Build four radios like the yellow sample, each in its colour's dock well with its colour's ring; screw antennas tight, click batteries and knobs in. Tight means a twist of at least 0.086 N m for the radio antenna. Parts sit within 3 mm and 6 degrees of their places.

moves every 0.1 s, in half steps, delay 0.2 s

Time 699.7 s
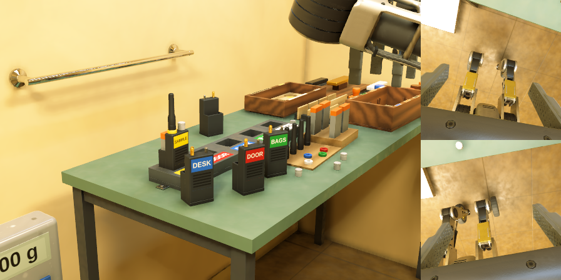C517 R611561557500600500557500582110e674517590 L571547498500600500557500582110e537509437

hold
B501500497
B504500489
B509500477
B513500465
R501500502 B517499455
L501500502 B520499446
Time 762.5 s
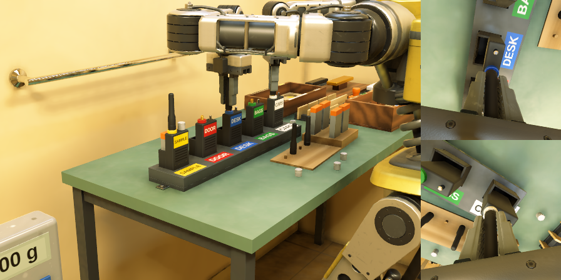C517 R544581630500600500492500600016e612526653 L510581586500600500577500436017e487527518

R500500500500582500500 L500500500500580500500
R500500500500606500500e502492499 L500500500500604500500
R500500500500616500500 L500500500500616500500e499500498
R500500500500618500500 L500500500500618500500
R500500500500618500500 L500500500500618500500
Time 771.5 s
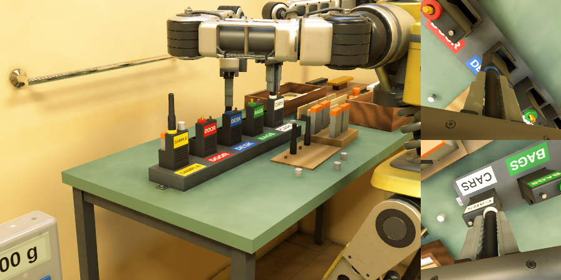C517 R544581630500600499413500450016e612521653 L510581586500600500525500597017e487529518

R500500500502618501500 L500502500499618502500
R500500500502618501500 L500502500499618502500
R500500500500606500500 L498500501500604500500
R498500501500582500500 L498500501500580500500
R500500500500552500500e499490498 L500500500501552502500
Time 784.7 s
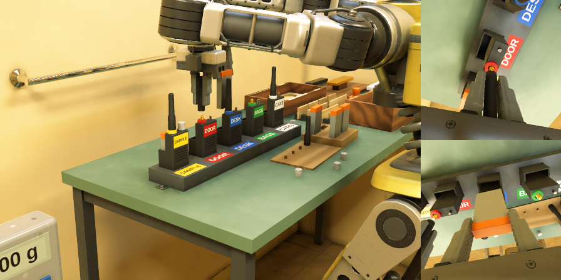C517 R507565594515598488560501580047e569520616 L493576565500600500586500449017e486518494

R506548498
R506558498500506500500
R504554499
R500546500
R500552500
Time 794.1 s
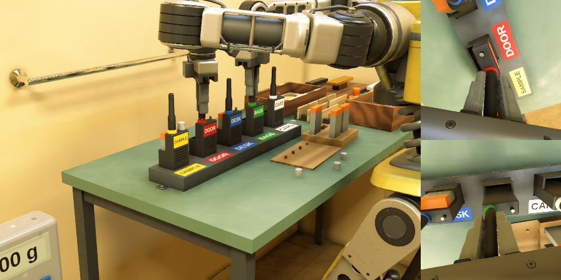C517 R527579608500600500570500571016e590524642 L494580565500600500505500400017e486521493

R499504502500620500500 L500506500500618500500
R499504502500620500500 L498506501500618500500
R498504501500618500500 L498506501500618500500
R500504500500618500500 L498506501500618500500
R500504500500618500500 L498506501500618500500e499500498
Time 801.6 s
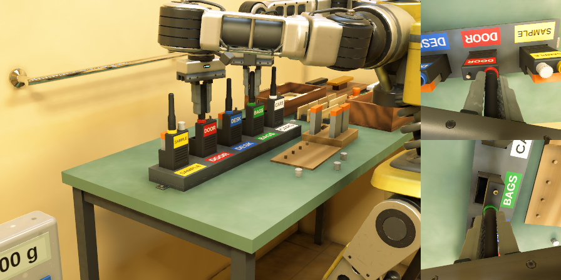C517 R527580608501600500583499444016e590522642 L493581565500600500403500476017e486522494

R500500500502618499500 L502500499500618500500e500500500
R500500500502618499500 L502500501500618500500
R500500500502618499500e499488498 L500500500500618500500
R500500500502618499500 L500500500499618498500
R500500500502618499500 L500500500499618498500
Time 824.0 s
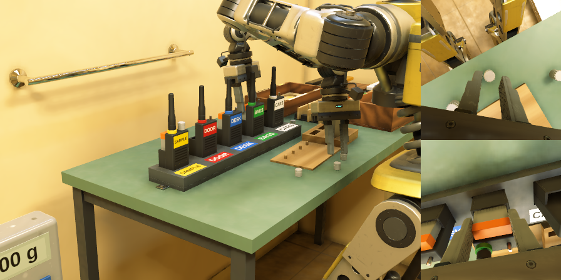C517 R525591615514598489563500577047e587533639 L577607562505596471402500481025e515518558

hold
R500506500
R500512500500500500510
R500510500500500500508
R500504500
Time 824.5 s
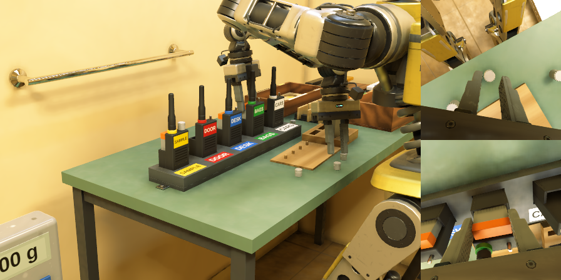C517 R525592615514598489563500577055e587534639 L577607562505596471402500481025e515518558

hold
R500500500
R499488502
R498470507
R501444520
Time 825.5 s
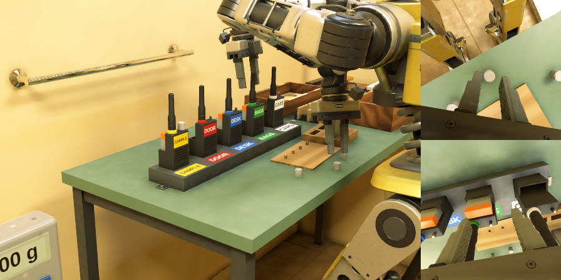C517 R528571624514598488563501578055e592523643 L577607562505596471402500481025e515518558

R581452502499496498500e572458531
R599504499e589496541
R610542500499498498500e595522541
R610560500499496498500
R609566498
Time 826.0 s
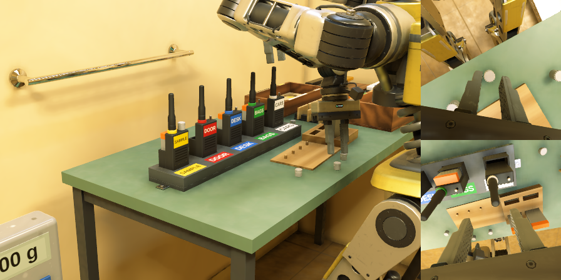C517 R554564626515598489560500580052e612516652 L577607562505596471402500481025e515518558

R609566497499498498500
R609564497498496499500
R605562499
R599558499499498498500
R584550499499498498500
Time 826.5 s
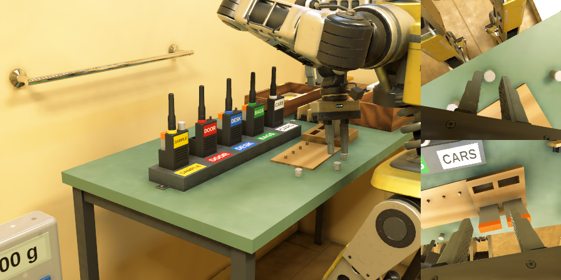C517 R580580626515598489557501582052e640526656 L577607562505596471402500481025e515518558

R560536499500498500500
R537522499500498500500
R516510500
hold
hold
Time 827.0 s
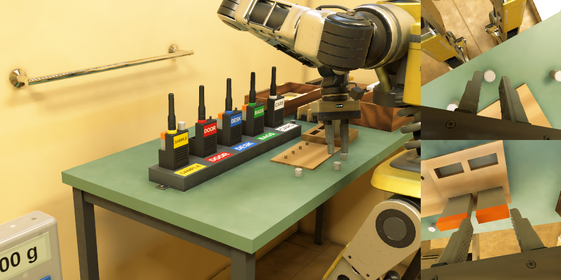C517 R595588625515598489556500583052e655530654 L577607562505596471402500481025e515518558

R501508502 L500506500
R501516502 L502516499
R501524502 L501528498
R500526500499498498500 L501536498
R500522500 L501532498499500498500
R500518500 L500522500
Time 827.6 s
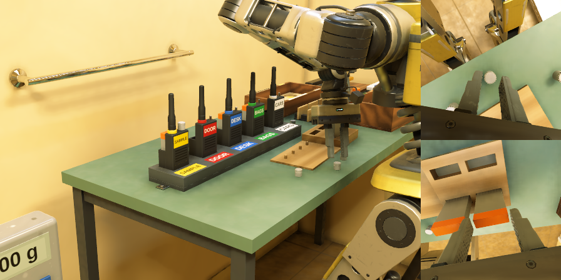C517 R595593626516598489556500583052e654531654 L578612562505596471402500481025e516522559

L500512500
R500504500500500500460 L500504500500500500476
R498502501500500500460
R500500500500500500460e498494501
R500500500500500500490e498492501
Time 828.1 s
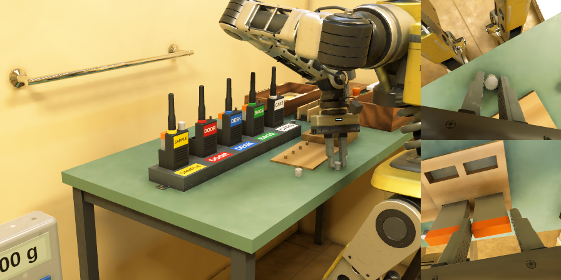C517 R595595626517598489555500583047e654532654 L578615562506596471402501481016e516524560

R500500500500500500490
R500500500501502502490
L500498500
R500488500500500500500 L500486500
R500474500 L493472506
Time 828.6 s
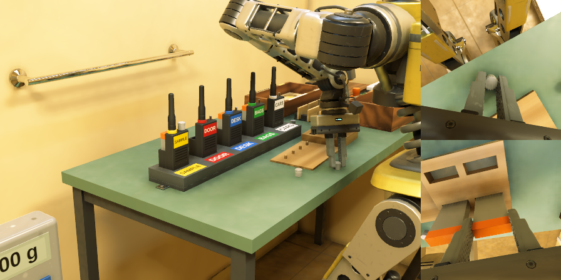C517 R595595626516598489556500583047e654531654 L578615562506596471402501481016e516524560

R498452501 L470458520500504500500
R497436503 L446450537500508500500
R482434511 L424444551500510500500
R465440524500502500500 L414440558500512500500
R442446540 L408440561501512502500
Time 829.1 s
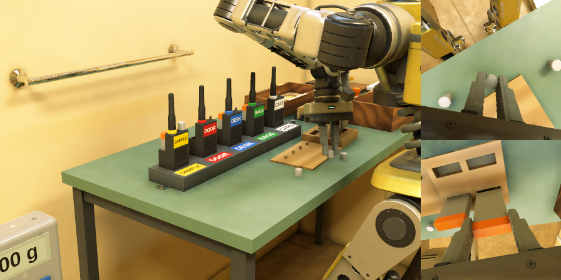C517 R593582627516598489556500583047e654527654 L567604569505596471401501486016e510517553

R423448553500504500500 L408440561501512502500
R412452558502504499500e420474509 L408440561500512500500
R407458557502504499500e414474504 L408442559500512500500
R403466554500504500500e411478498 L402446552500512500500
R398476551501504502500e403484492 L396452546501512502500
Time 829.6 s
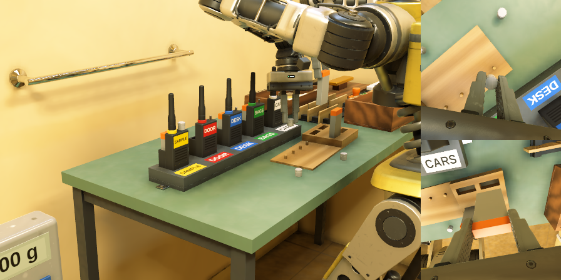C517 R573569640516598489559500581047e635521656 L543587585502596471400501497016e504511545

R396486546e403490486 L398466531501512502500
R400494538502502501500e406492479 L408480518500512500500
R418498517 L432492507500508500500
R438500491502502499500 L457500501
R460500459502504499500 L481500499501502502500
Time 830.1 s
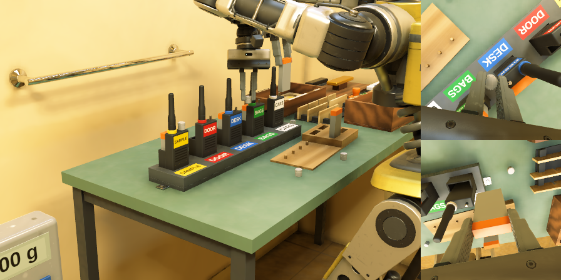C517 R547565650516598488561500579047e610518652 L518579593499596471400501507016e501510541

R478500438
R490500445
R493500465
R495500483 L500500500
hold
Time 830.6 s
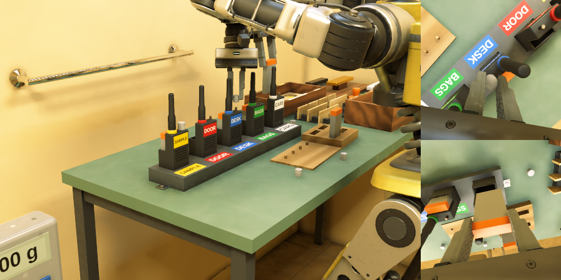C517 R541565639516598489562499578047e604518649 L515579593498596471400500508016e500510540

hold
hold
R502514499498502501500 L502510499
R506528498498504501500 L502518499
R508546498498504499500 L502524499
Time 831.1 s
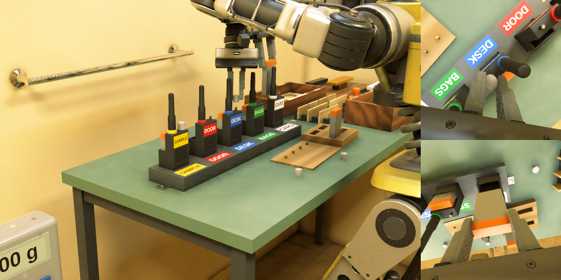C517 R541566637515598488562500578047e604519649 L515580593498596471400500508016e500510540

R505556497 L501524502
R503554497500502500500 L500530500
R502546499 L500534500
R500552500 L500530500
R498564501 L499538498
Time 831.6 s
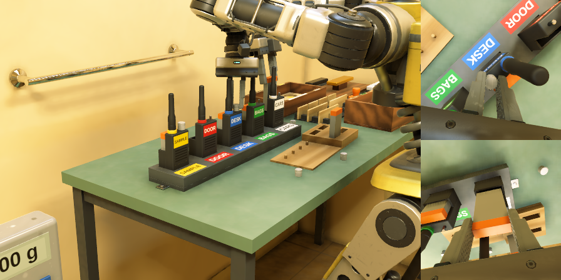C517 R542579637515598487564500577047e606525651 L516585593498596471400500508016e500513542

R497564503 L499540498
R497552503 L501530498
R498546501 L499516498
R498540501 L499500498
R498528501 L499488498
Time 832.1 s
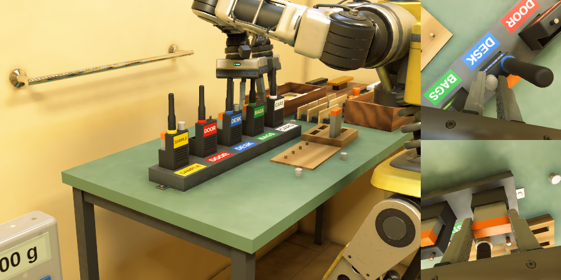C517 R542592637515598487564500576047e605532650 L516586593497596471400500508016e500514542

R500526500 L500480500
R500516500 L501484502
R500504500
R500496500
R500488500
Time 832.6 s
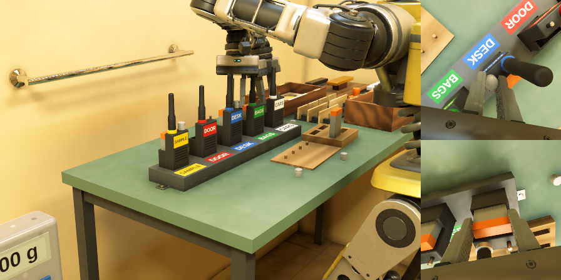C517 R542592637516598486564500577047e605532650 L516584593498596471400500508016e500513541

L500496500
R500490500
hold
hold
hold
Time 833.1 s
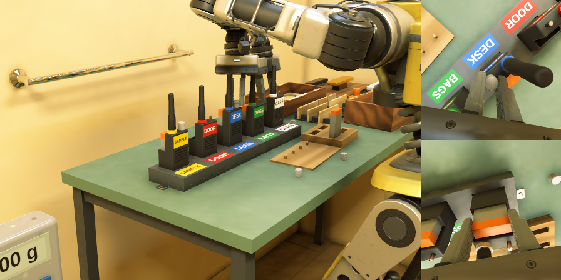C517 R542591637515598487564500577047e605531651 L516584593498596471400500508016e500512541

hold
R500506500
R500514500500500500510 L500502500
R500512500500500500508 L500510500
R498502501 L500518500498500501510
R498488501e496488499 L500514500498500501506
R495474505 L500502500500500500500
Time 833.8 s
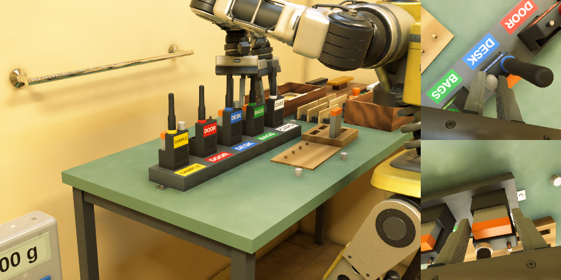C517 R542593637515598487564500576055e605532651 L516586593498596471400500508024e500514541

R491458521 L500488500
R489450536500502500500 L502474501501502498500
R493460551500504500500 L520460505502518493500
R505482559501504502470 L541454508503538487500
R527522557502504501500 L563460496503552481500
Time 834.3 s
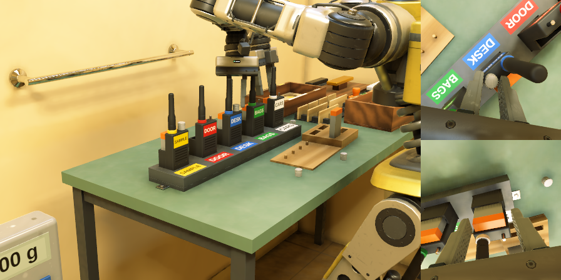C517 R540583644515598486565501576055e604527650 L517581593499596472401502513022e500511541

R550556551502506499500 L574470483505558478531
R566578541502506499500 L580492490507562478500
R576582536501506502500 L586510506508568475500
R575576528501506502500 L598522526510578475500e525524541
R567564520501506502500 L606526541511584472500e539530556
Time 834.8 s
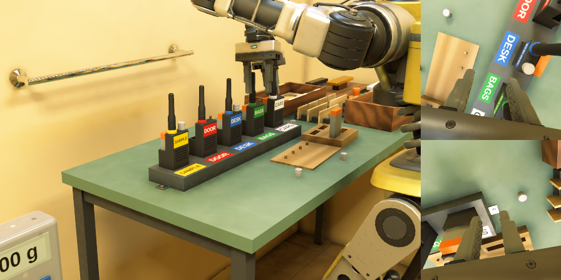C517 R553597657513598487569500572025e617533654 L537576592503597476425518564053e501511543

R549544512502504501500 L609528546514588474500
R529528507 L609528546516590473500
R513512503500502500500 L609528546516590475500
L607528547519588477500
L600524542520582480500
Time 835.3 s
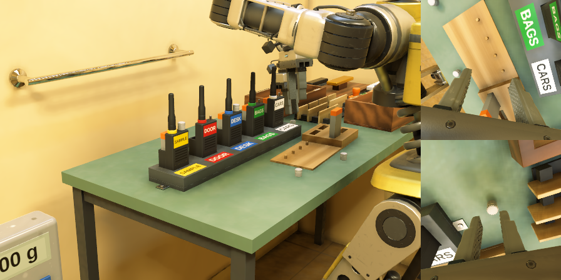C517 R565607660512598487571500570025e628537656 L566583604510598483501517599053e514521558

L584520536516570483500
L558516526512550489500
L537510515509530494500
L516504506505514497500
hold
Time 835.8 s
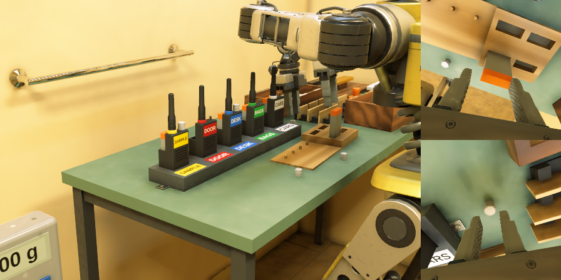C517 R565607660512598487572501570025e628537656 L586588612515598488554502584053e528528567

hold
L500500500500500500500
hold
L500508500
L498516501
L498524501
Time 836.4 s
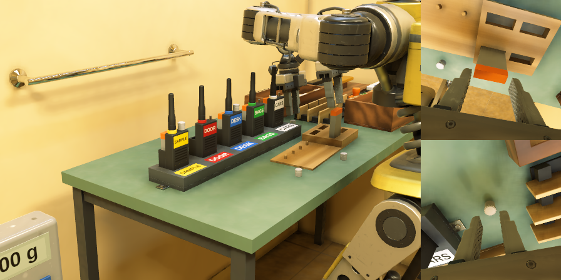C517 R565607660512598487572501570025e628537656 L586589613516598489556500583053e528529567

L500526500
L500524500
R500502500 L500518500
R500508500 L500512500
R500516500 L500504500500502500460
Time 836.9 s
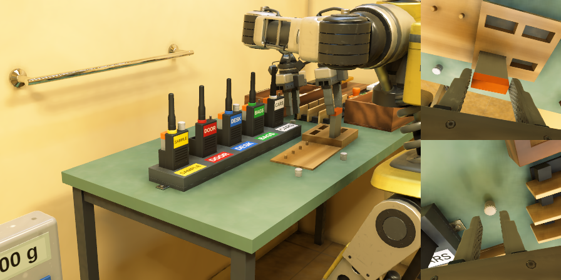C517 R565607660512598487572501570025e628537656 L586595613516598489556500583053e528532567

R500526500e496502499 L500500500500502500460
R500534500502498499500 L500500500500500500490
R500530500 L502500499500500500490
R500522500500500500500 L500498500500500500490
R500510500 L500488500
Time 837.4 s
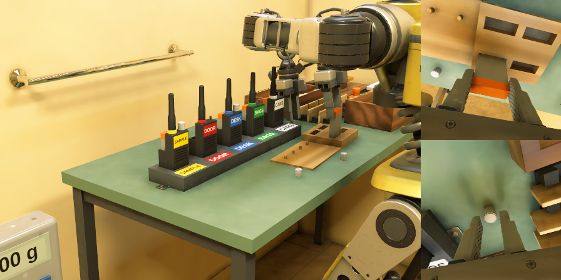C517 R565614660512598488571500570025e626539656 L586595613516598489557500582047e528532567

R500504500500500500475 L500472500
L500452500
L498438499
L483440490
R500498500 L462450481
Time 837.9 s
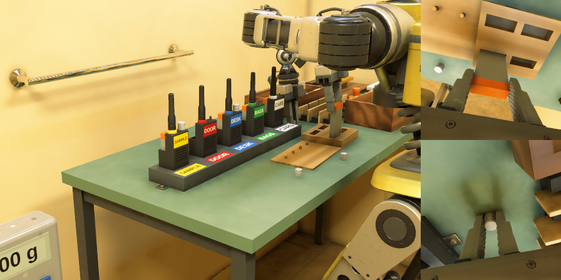C517 R565616660512598487571500570015e626539655 L586588613515598489557500582047e528528567

R499488498500502500500 L436460467500502500500
R498472494502510499500 L414468456500504500500
R496448478504528501500 L402472449500504500500
R496426462507550502500 L400472448e422484429
R494412446507570502500 L400472448498504501500e428482424
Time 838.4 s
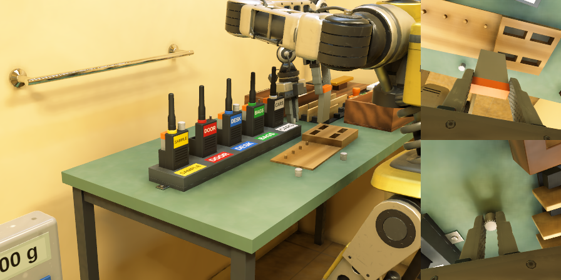C517 R564610658511599488578499563015e628537656 L568576603515598489558500581047e511522556

R491408434507584502500 L400472448
R484412422505590503500 L398472448500504500500
R475422413502592501500 L398470448500504500500
R461440407499588502500 L398472448498504501500
R444458403499584504500e450476497 L398472448
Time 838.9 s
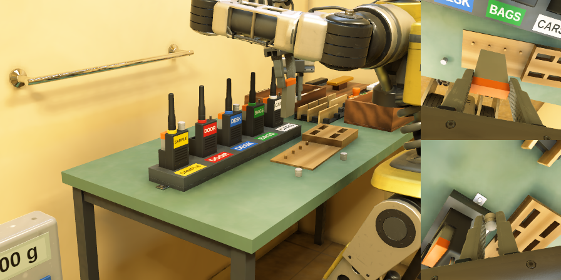C517 R562588642500600490600500501015e632528656 L543569591515598489561499580047e494519534

R430476407497584505500e423478489 L398472448498504501500
R420486415495584503500 L397470452
R415492437493580504500 L393472464500502500500
R418496461493572506500 L393478478500504500500e495480456
R438498483495554505500 L400488505e503472489
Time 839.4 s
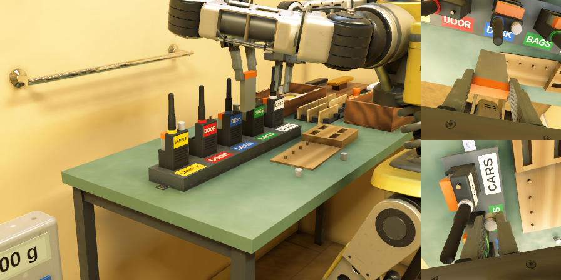C517 R544580618490599491572501431015e613523653 L516561577515598488563500578047e487518514

R460500498497534503500 L412496527
R482500503497516503500 L435516513501502502500
L457532484
L476530471501502502500
L490518476
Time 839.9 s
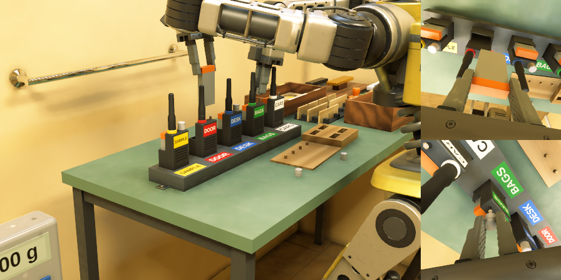C517 R532579615484598492543500410015e606524651 L493561577515598487565500576047e487517511

L499510488
hold
hold
hold
R498508501 L499512498
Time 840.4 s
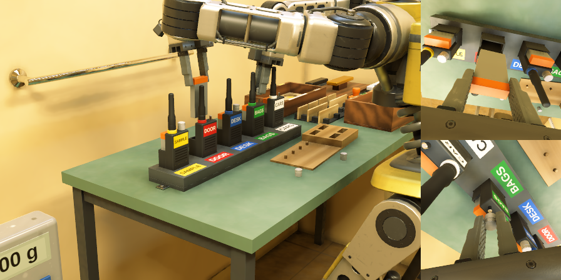C517 R533579615484598492544500410015e606524651 L491565573514598488565500576047e486518508

R498518501 L499528498500498500500
R500524500 L501548496
R500524500 L501558496
R502528499 L501554498
R502532499 L502546499
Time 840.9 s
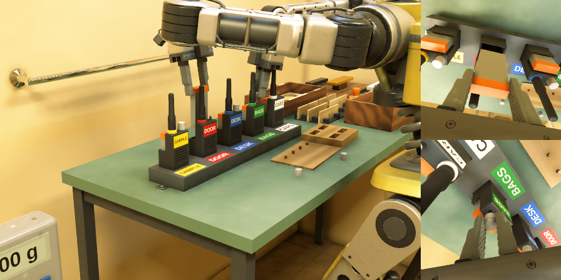C517 R532584615484598492544500410015e606526651 L491574572514598488565500576047e486522507

R501530502 L500552500
R500536500 L498564501
R501538502 L498564501
R502534501 L499552502e499514504
R502514501501500496500 L499544502
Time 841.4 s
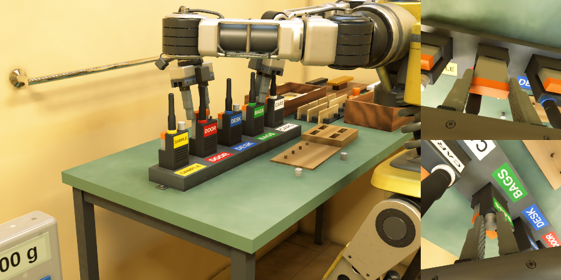C517 R532586615482598492543501410016e606527651 L491589572514598488564500576047e485529507

R501498502 L498540501
R501488502 L500526500
R500480500 L499524498500500500500
R498482501 L499512498
L499500498
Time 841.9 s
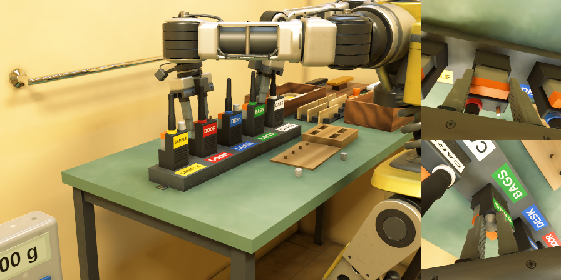C517 R533585614483598492544500410015e606527651 L491593572515598487565500576047e486530508

L499492498
L500486500
L500484500
hold
hold
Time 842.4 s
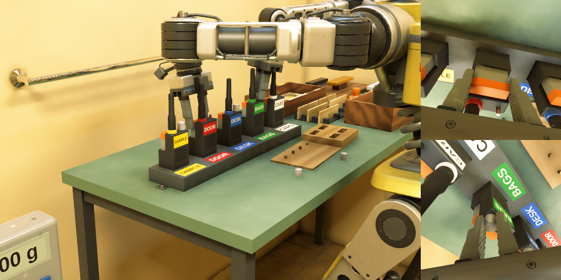C517 R532584615484598492544500410015e606526651 L491591572515598487564500576047e485529507

hold
R502512499 L500506500
R502522499500500500510 L500514500500500500510
R502518499500500500506 L500512500500500500508
hold
R500502500
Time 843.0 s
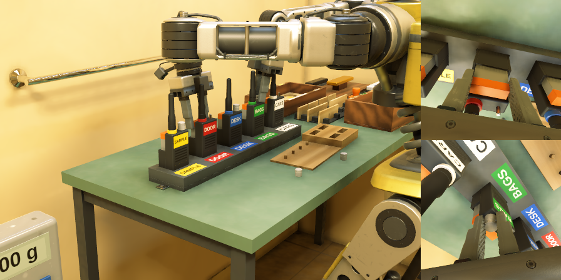C517 R532586615484598492544500410025e606527651 L491592572515598488564500577057e485530507

R500500500 L500500500
R500488500 L499488502
R506474500500496500500 L494472502498496501500
R531460498503472497500e516472504 L480454493497478503500
R559458495506444492500 L470444481491458506500
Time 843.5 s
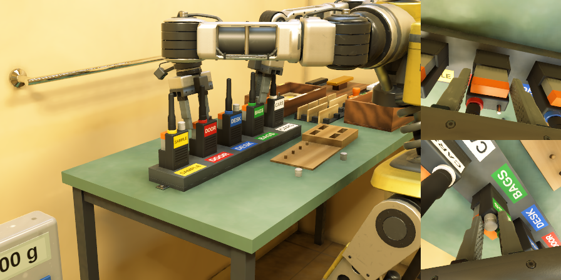C517 R533584615484598492544500410021e606526651 L490590573515598487564500577055e486529508

R580476481508418490500 L490444470488436509500
R591502468506400490504 L524452467484420510500
R591526452501394489500 L568460474484418510500
R586546440499392490500 L603468482484422510470e502474493
R582560433495392489500 L620480483483420513500e503474505
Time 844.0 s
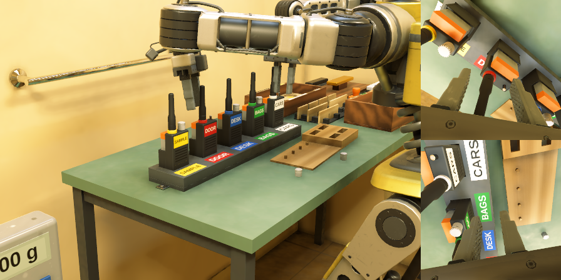C517 R556582606500600491597497475025e614524654 L497575566515598485502515599053e485522502

R579566432489392490500 L621494481481414515500e505468513
R576566433485396491500 L612516479481406515500e507470519
R574562435483400492500e475538490 L602534480481402515500
R567556439483408492500e470538487 L590554479480400518500
R560552445481418492500e472538487 L581568477478398518500
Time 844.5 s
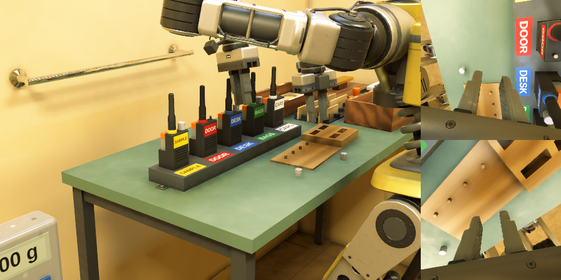C517 R575598590517598489580493560025e610534652 L524577561515597481433524571025e487515505

R547540457484438494500 L576578474478398520500
R532526473489458497500 L572582475479398522500
R517514485493478498500 L566580477481400522500
R507506494496492499500 L562574478483406521500
L549558481486426518500
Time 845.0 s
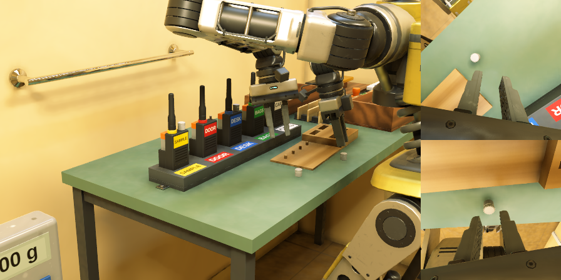C517 R586607580527596489540499592025e604542649 L544598554516596476402512484025e488520518

L532538490490450511500
L517520495495472505500
hold
hold
L500500500
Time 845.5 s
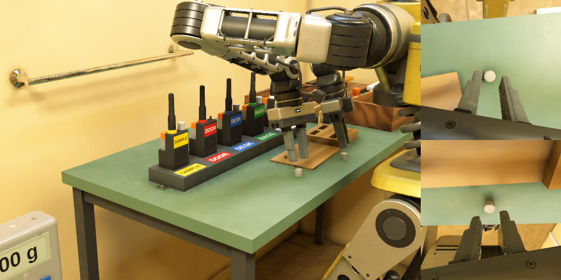C517 R586607580527596488539500592025e605542649 L552607551516596475416500445025e490525525

R498506501 L500508500
R500516500 L499516498
R500528500 L499528498499500502500
R502536499 L499536498
R502532501 L500530500
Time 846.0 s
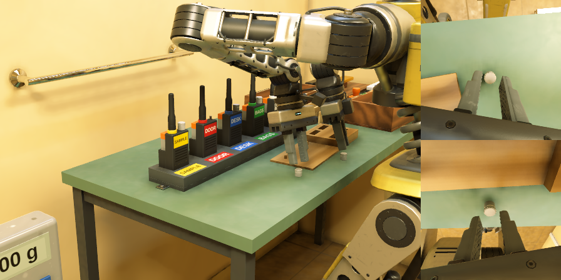C517 R586611580527596488540500592025e605544649 L552611551516596475416499445025e490527526

R500522500 L498520501
R500510500 L500510500
R500504500501500502475 L500504500500500500475
hold
L500500500
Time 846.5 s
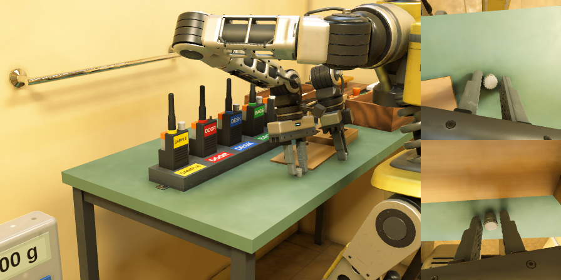C517 R586616580527596488540500592017e605547648 L552615551516596475416499445025e491530527

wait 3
R500498500
R498486501 L499490502500502500500
R496472507502506499500 L495476505502504499500
R485458529505526503500 L484456517502508499500e498464492
R475450556510548506500 L468438529500514500500e500454492
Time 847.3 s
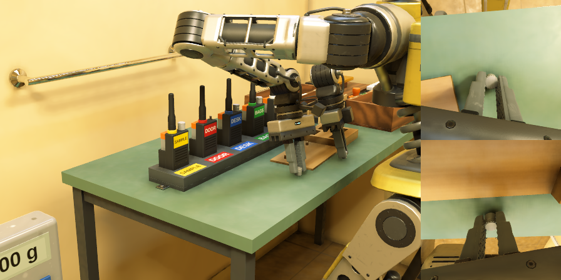C517 R586613581526596488541500591015e605545649 L551613552515596475416500446016e490528527

R464442577510568508500 L453426543500522500500e502450491
R457440590510578508500 L443422550500528500500
R455438596508584508500 L436422554501530502500
R455438596504586507500 L429426552501532502500
R455440596500586506500 L418434544500532500500
